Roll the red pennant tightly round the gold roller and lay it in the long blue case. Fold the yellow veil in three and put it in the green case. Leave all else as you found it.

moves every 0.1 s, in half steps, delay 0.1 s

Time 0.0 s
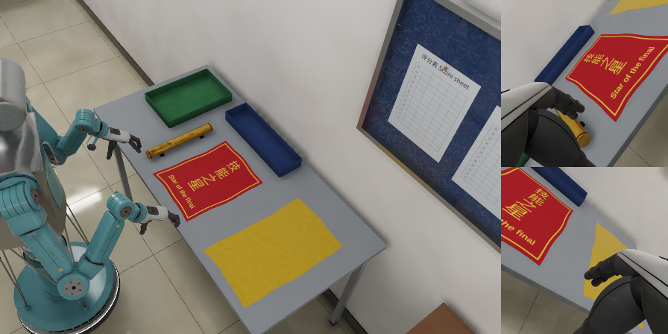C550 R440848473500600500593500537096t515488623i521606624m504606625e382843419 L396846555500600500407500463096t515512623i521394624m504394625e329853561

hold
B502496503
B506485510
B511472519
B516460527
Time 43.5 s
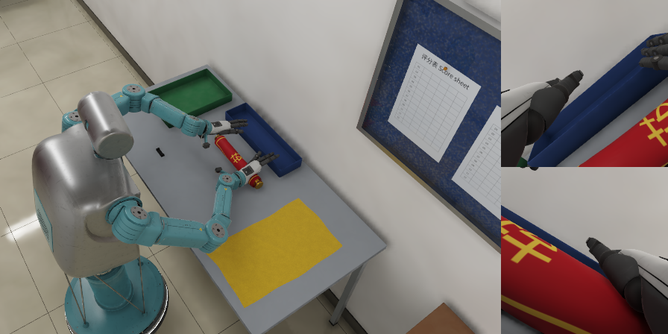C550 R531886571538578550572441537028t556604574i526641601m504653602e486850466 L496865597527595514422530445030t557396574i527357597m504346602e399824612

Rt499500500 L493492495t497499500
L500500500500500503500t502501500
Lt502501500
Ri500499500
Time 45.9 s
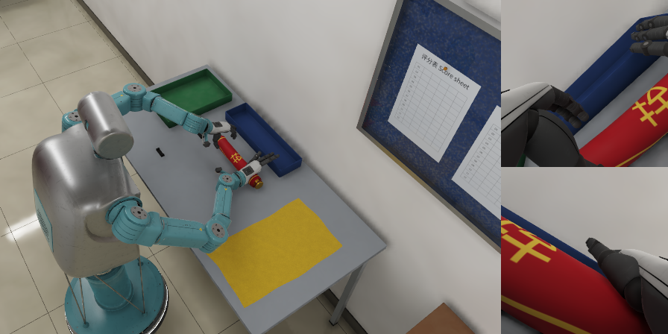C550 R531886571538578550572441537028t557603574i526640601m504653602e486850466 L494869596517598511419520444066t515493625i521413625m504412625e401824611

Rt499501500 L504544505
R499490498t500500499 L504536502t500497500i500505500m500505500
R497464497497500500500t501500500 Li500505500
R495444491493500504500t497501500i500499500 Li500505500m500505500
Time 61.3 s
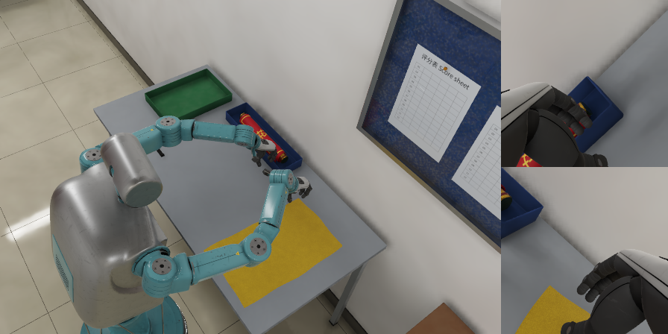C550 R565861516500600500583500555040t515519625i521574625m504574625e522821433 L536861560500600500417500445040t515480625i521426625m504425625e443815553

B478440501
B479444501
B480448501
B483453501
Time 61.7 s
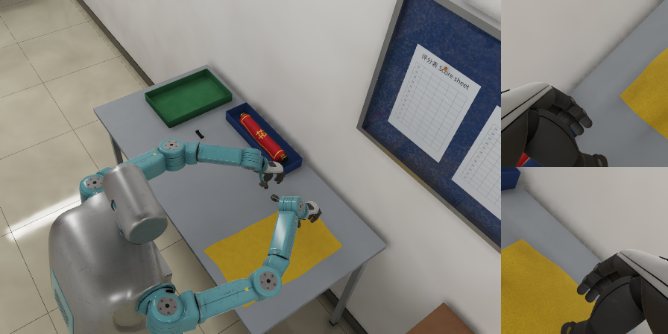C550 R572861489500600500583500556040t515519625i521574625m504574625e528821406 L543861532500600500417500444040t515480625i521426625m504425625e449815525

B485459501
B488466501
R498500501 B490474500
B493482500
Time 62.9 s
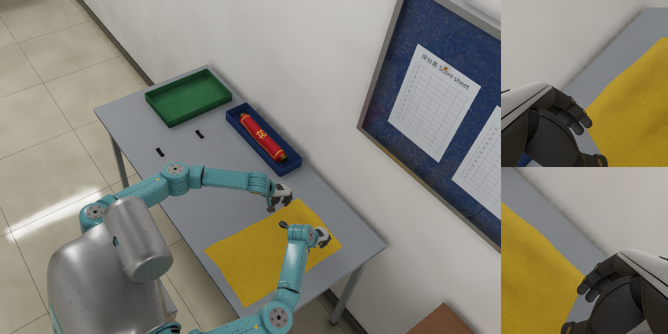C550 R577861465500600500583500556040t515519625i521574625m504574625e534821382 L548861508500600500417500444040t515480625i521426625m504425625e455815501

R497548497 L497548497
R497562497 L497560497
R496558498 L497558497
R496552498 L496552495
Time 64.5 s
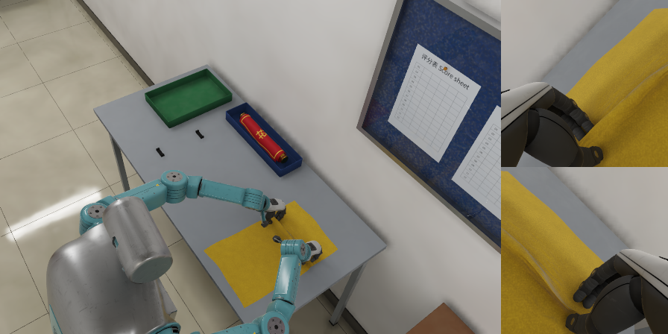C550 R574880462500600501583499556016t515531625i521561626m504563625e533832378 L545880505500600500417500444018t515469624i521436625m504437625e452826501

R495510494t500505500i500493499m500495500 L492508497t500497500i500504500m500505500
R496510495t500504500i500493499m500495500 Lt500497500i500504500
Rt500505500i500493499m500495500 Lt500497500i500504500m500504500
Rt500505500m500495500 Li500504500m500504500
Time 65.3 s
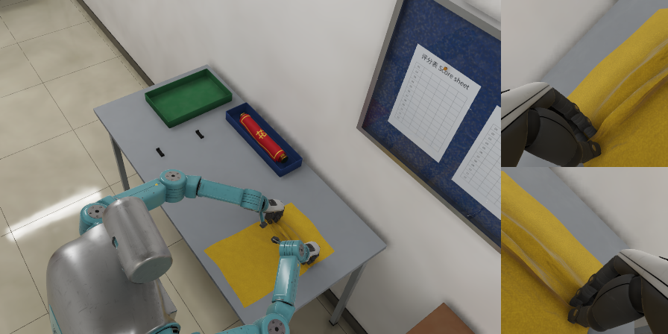C550 R572880462500600500583500556000t515537625i521551626m504552626e533832377 L543880505500600500417500444003t515463624i521445625m504447625e451826502

Rt501511497i499494498m500498498 Lt500495500i500505500m500505500
Rt501519494i499490496m501496497 Lt500494500i500505500m500505500
Rt502526491i498486494m501495496 L498510501t500493500i500506499
Lt500494499i500503499m500502499
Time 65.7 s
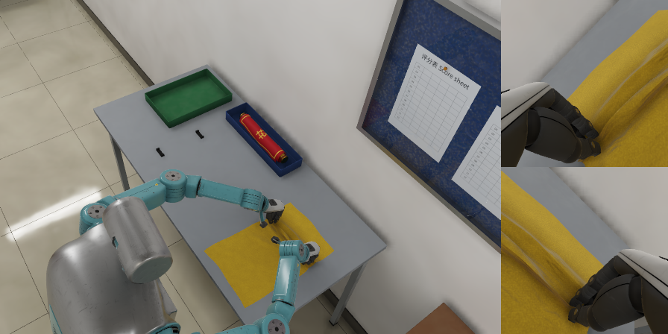C550 R572880462500600500583500556000t515539625i522550626m504549625e533832377 L544880505500600500417500444000t515462626i521448626m504451626e451826502

Lt501487496i499508497m500505498
Lt502479492i498513495m501508496
Lt502474489i498515493m501509495
hold
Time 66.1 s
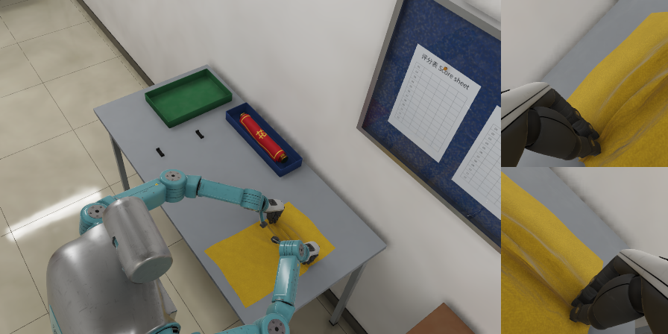C550 R572880462500600500583500556000t514540625i518551626m505549625e533832377 L544880505500600500417500444000t515461626i521450626m504452626e451826502

Lt503475490
R500506497 L498508501
R496492493 L493494498e494488511
R491476489e511486485 L486476493
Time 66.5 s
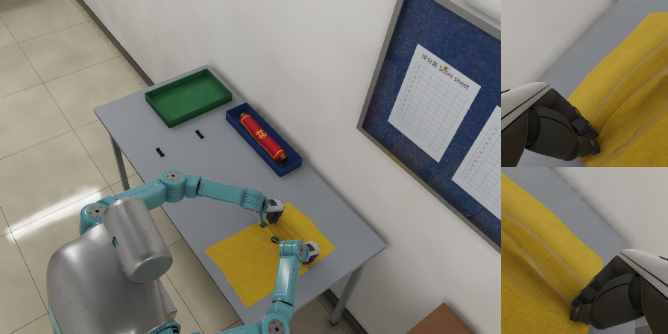C550 R572880462500600500583500556000t514540625i518551626m505549625e533832377 L543880505500600500417500444000t515460626i520448626m504451626e451826502

R487460488 L484460490
R484458490500500500500 L484458490
R491476492 L490476495
hold
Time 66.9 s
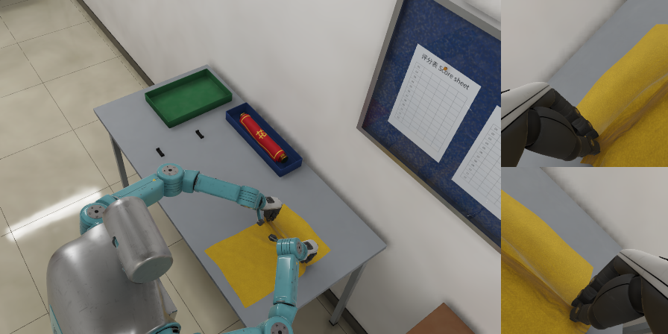C550 R569873459500600500583500556000t514540625i518551626m505549625e535830374 L540873503500600500417500444000t515460626i520448626m504452626e448822505

hold
R500500500 L500500500
hold
R495482497502500499500 L493482495502502499500
R482448489505500493500 L482448489505502493500
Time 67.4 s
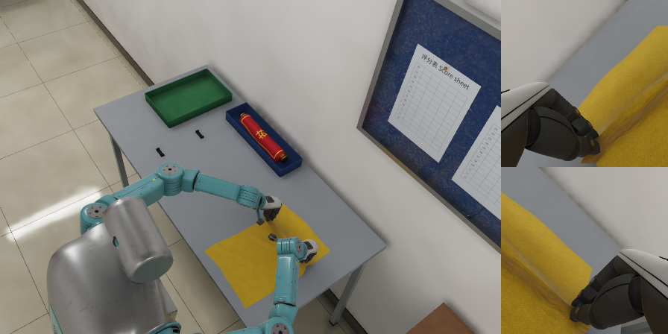C550 R569872459500600500583500556000t514540625i518551626m505549625e535829373 L540872503500600500417500444000t515460626i520448626m504452626e448822506

R467426478505500490500 L469426479505500490500
R454428469506500492500 L454428469505500490500
R445442461505500493500e514484458 L442442461505500493500
R434456454503500495500e511488458 L435454456505500496500
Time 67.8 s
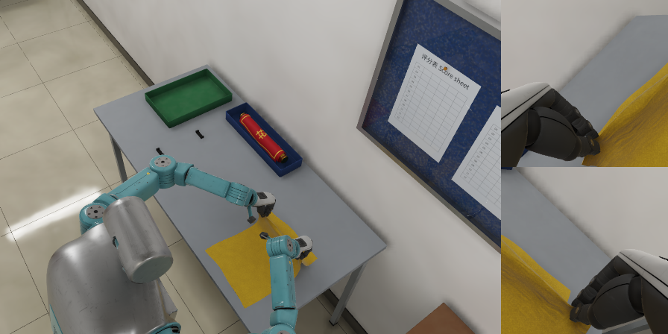C550 R562858454506600504583492556000t514540625i518551626m505549625e538826367 L532859497506600504417507445000t515460626i520448626m504452626e443818511

R427468450503500495500e508496461 L428466451505500496500
R423482448502500496500e505504464 L423482448503500495500
R421496446502500496500e501510467 L420496448503500495500
R421508446502500496500e498516470 L420510448503500497500
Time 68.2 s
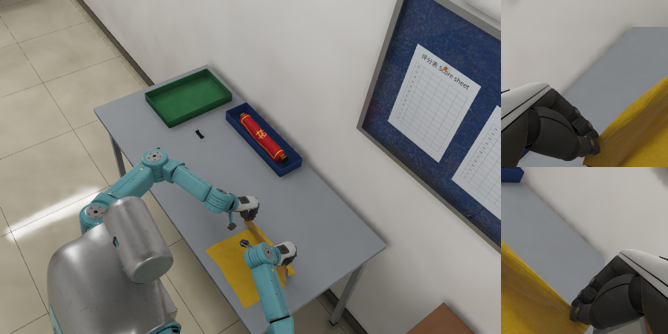C550 R546852444511599507582487555000t514540625i518551626m505549625e540825359 L517852487511599507418513445000t515460626i520448626m504452626e435816516

R423522448502500496500e496522474 L423522448503498497500
R427536450503500495500e493528477 L427536450503498497500
R431548454503500495500e490534479 L431548454505500496500
R436556457502500496500 L436556457503500495500
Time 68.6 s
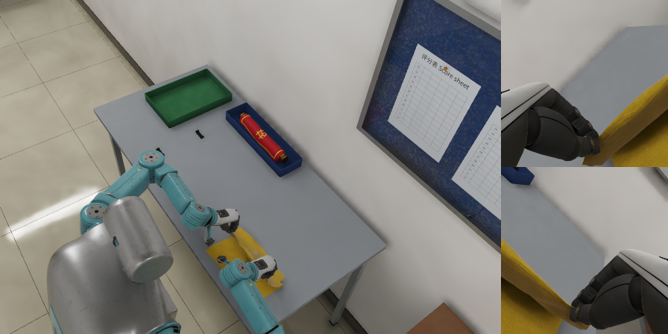C550 R531857433515598510581482555000t514540625i518551626m505549625e539830353 L501857477515598510418518445000t515460626i520448626m504452626e431820518

R447562464502500496500 L447562464503500495500e492540494
R459566472503500495500 L459566472503500497500e495540491
R469566479503500495500 L470566478503500497500e494540490
R477562486503500497500 L478562484503500497500e492538491
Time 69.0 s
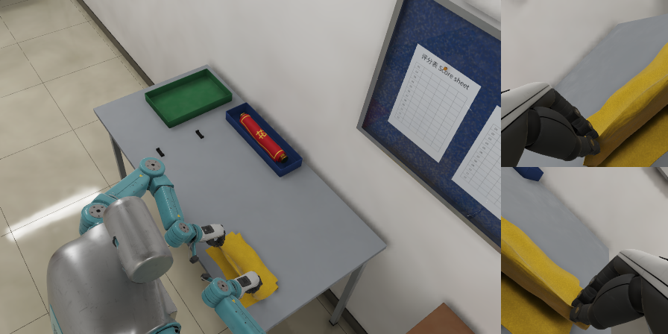C550 R520870426519597513581477554000t514540625i518551626m505549625e536838349 L491870470518598512419522445000t515460626i520448626m504452626e429828516

R486546491503500497500t503520492i501486494m500496497 L486546491502500496500t502478491i499514494m500507496
R496524495t502509496i502495498m500502499 L495522497t501490495i500505497m500499498
Rt502497499i502507500m500510500 Lt501503498i501494499m500490499
R500500500t502493499i502513501m500511501 Lt501507499i501489500m501487500
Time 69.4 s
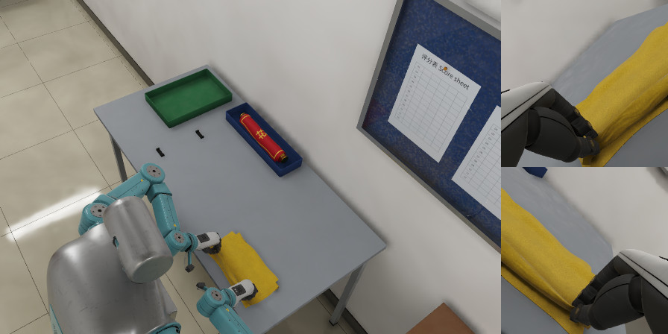C550 R518878425521597514580475554000t514539625i519551626m504551624e533844346 L489878468521597513420525446000t515460625i520448626m503451625e428834515

Rt501492499i502511499m500511501 Lt501509500i501490500m501487501
Rt500493501m500505501 Lt500507501m500494501
Rt500497500i501501499 L500500500t500503500i500499500
Lm500501500
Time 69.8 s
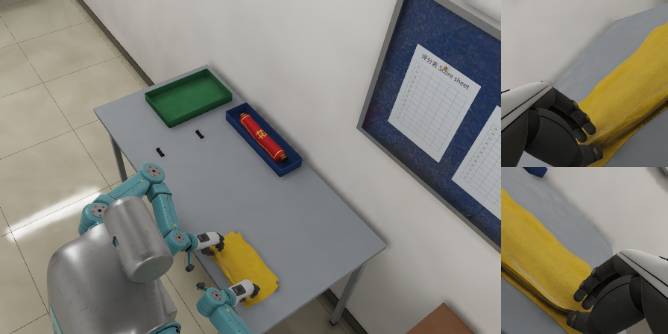C550 R518878425521597514580475554015t515532624i521562625m504562625e533844346 L489878468521597513420524446016t515468624i522438625m504438625e427834515

Rt500501500i500499501 Lt500499500
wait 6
L501500502
hold
hold
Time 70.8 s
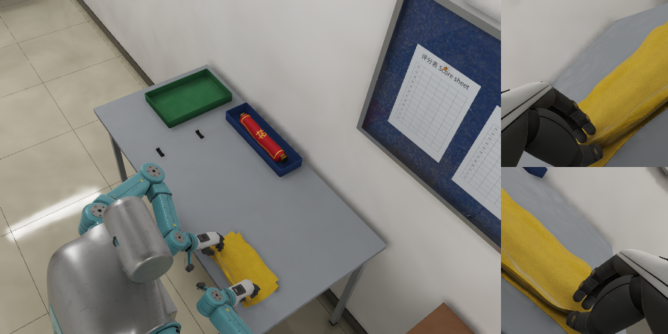C550 R518878425521597514580475554014t515532624i521562626m504562626e533844346 L489878468521597513420524446014t515467624i521439625m504439625e427834515

hold
R486496491495500504500t500494500i500505500m500505500 L485496492498500504500t500506500i500495500m500494500
R476490484494500508500 L474490483497500508500
R484484490494500511500 L482482489494500511500
R504478502492500512500 L500476500492502512500i500498500
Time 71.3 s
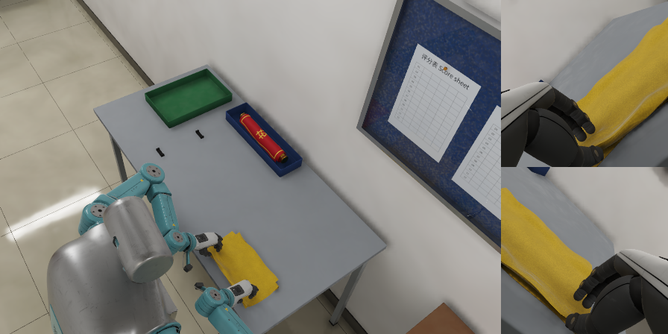C550 R515877423518598512581478555021t515529624i521565626m504565626e533844347 L486877467518598512419522445021t515471624i521435625m504435625e428834514

R524468516491500511500 L520470514492504512500
R538464522492500509500t500499500i500502500m500502500e518464511 L533468522494508511500t500502500i500498500m500498500e498460515
R540468518495500507500t500493500i500507500m500507500 L531474521495516507500t500508500i500492500m500493500e489460518
R533476508t500488500i500513500m500512500 L525482513498526504500t500510500i500490500m500490500
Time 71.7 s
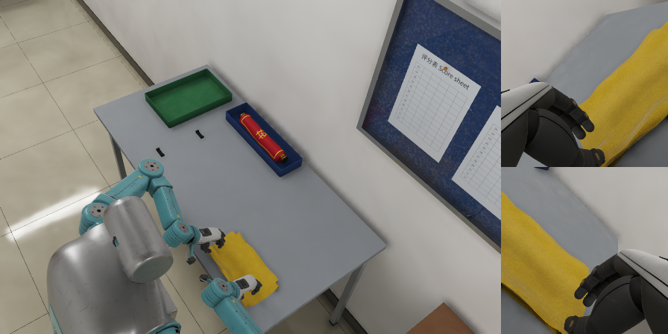C550 R519871425510599506582488556025t515527624i521567626m504567626e535839349 L489871469510599507416512447026t515473624i521433625m504432625e428829517

R527484500t500483500i500516500m500516500 L515492508500534503500
R526488496t500483500i500516500m500516500 L511496506500536503500t500505500
R522488494 L510500505500538503500i500498500
R522488494 L510500505500540503500
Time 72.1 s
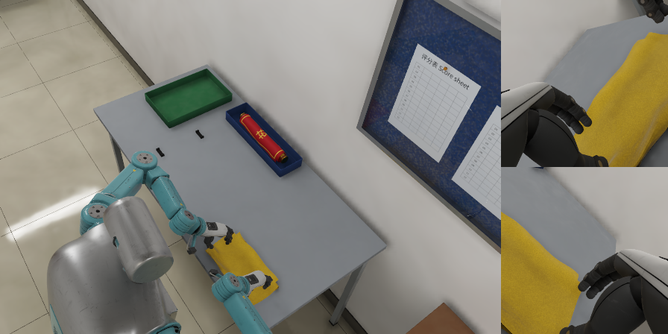C550 R525867426509599506582490556057t515511625i521583626m504583626e537835347 L493869471508600504406509467045t515483624i521424625m504423625e422824520

R522488494 L508500503500540503500
R523488493 L508500503500538503500
R523490493 L508500503501538502500
R522490494 L508500503501538502500e485478508
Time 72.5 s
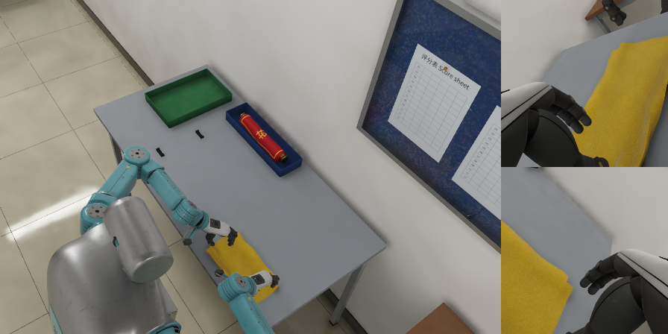C550 R530864425509599506582490556069t515505624i521589626m504589626e538833343 L495869471506600502400506495046t515484624i521423625m504423625e416820523

R522488494 L510500505500538503500
R522488494 L511498504500540503500
R523490493 L508498503500540503500
R522490494 L508500503500538503500
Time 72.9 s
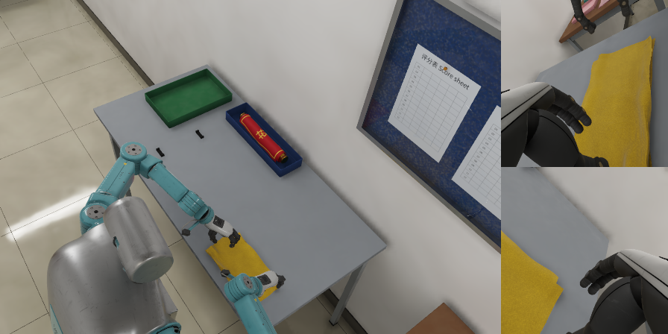C550 R534862423509599506582490556069t515505624i521589626m504589626e538831340 L497869472505600501403505523046t515484624i521423625m504423625e414816524

R522488494 L510500505500538503500
R522488494 L510500505501540502500
R522490494 L508500503501540502500
R522490494 L510500502500540503500
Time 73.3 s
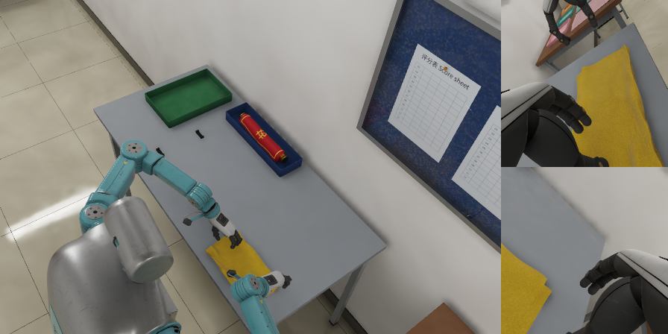C550 R540860422509599506582490556069t515505624i521589626m504589626e538829337 L499869473503600500415503553046t515484624i521423625m504423625e416814523

R524488495 L510498502500540503500
R523488493 L508500503503538503500
R522488494 L508500503503538503500
R522490494e501484489 L507500502500538503500
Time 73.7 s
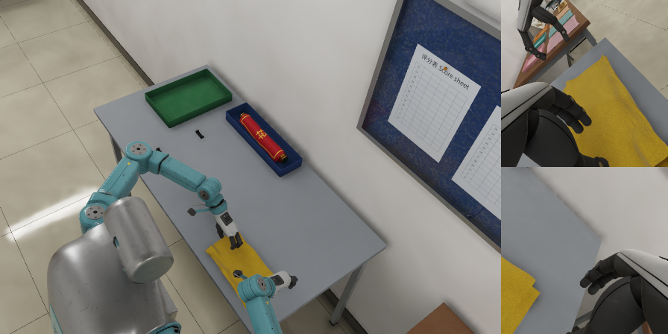C550 R544857421509599506582490556069t515505624i521589626m504589626e538827335 L500868473501600500430501572046t515484624i521423625m504423625e420814522

R513494497 L506500500498524501500
hold
hold
hold
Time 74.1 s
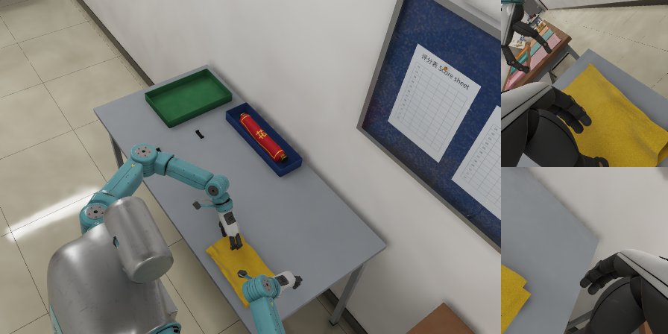C550 R547856420509599506582490556069t515505624i521589626m504589626e538825333 L501868474500600499444501583046t515484624i521423625m504423625e424816521

L503522500502502499500
L506542500
L507548499500502500500e510518494
L507542502500502500500e510514494
